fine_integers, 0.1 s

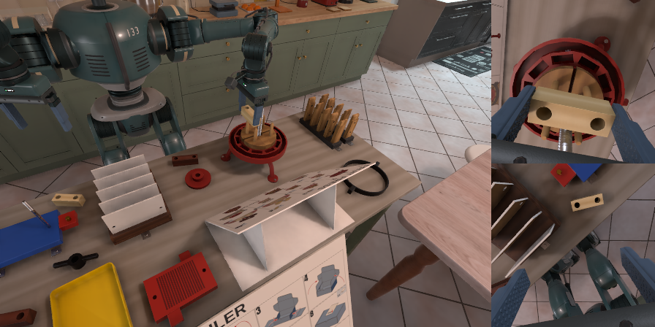R 326 -225 288, -1 1 -100, -51 -86 0, 98. L 431 304 227, -1 -2 -100, -100 0 1, 79. Base. Camera 987 -61 677, -58 39 -71, 50 86 6
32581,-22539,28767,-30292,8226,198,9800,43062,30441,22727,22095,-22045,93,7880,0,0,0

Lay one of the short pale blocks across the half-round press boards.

32634,-22562,28745,-30291,8228,199,9800,42939,30610,21963,22239,-21976,86,6938,2,-6,-1
